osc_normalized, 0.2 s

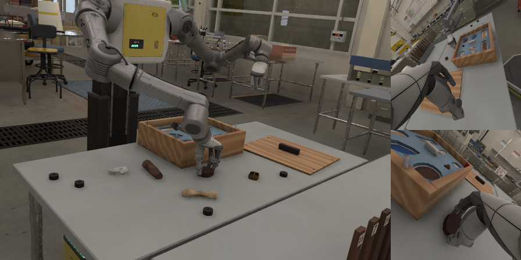R 646 -62 21, -1 2 -100, -15 99 2, 53, tips 13 14 134, 26 82 135, 7 84 135, -11 44 63. L 376 484 212, 0 0 -100, -58 82 0, 23, tips 15 -24 123, 17 -78 124, 7 -47 80, -11 -43 71. Base. Camera 1464 -913 529, -69 66 -30, 66 74 10

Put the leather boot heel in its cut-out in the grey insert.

[0.000, 0.000, 0.073, 0.000, 0.000, 0.000, 0.27, 0.000, 0.000, 0.000, 0.000, 0.000, 0.000, 0.000, 0.000, 0.000, 0.000, 0.003, -0.006, 0.000, 0.000, 0.000, 0.000, 0.000, 0.000, 0.56, 0.000, 0.000, 0.000, 0.000, 0.000, 0.000, 0.000, 0.000, 0.000, 0.000, 0.000, 0.000, 0.000, 0.000, 0.000]
